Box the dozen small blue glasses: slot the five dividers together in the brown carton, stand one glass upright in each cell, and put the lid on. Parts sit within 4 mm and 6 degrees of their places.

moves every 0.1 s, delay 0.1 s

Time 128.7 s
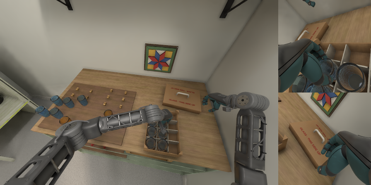C550 R606635337500600500483500599034t515522624i523571625m506571625r490541567e594626236 L541658324500600500419500442047t515486624i524423625m506423625r490457556e433614288

Lt500504500i500496500m500496500
Lt500510500i499489500m500489500r500501502
L500499500t500510500i500489500m500489500r500502506
L499491500t500505500m500493500r500503507
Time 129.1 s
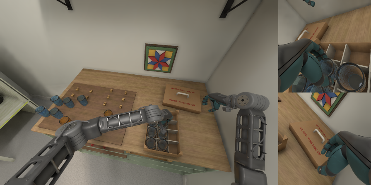C550 R606635337500600500483500599034t515522624i523571625m506571625r490541567e594626236 L541658324500600500419500442063t515493624i524415625m507415626r490458557e433614288

L495482502i500498500r500502506e494491505
L480476507r500500504e481487506
L464476513r500500503
L452481515
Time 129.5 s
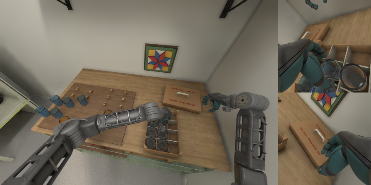C550 R606634337500600500483500599034t515522624i523571625m506571625r490541567e594626236 L536651326500600500419500442070t515496624i524411625m507411625r490460564e426610290

L448486516r500500501
L446491517
L445493517
L445496517
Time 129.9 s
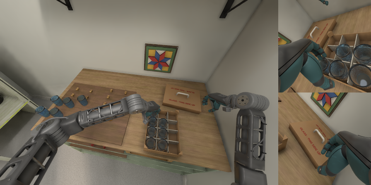C550 R606635337500600500483500599034t515522624i523571625m506571625r490541567e594626236 L515646332500600500419500442070t515496624i524411625m507411625r490460566e408607287

L446496517e459487487
L446497518e461486486
L446497518e464487484
L445499517e467488483
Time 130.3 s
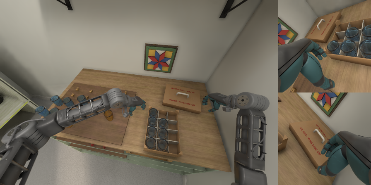C550 R606635337500600500483500599034t515522624i523571625m506571625r490541567e594626236 L493644339500600500419500442070t515496624i524411625m507411625r490460566e392602281

L446500517e469487482
L445500518499501500500
L445500518
L445501518
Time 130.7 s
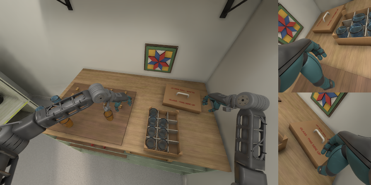C550 R606635337500600500483500599034t515522624i523571625m506571625r490541567e594626236 L471643346500600500418500443070t515496624i524411625m507411625r490460566e381597274

L446501517
L446500518
L446500518
L445501518
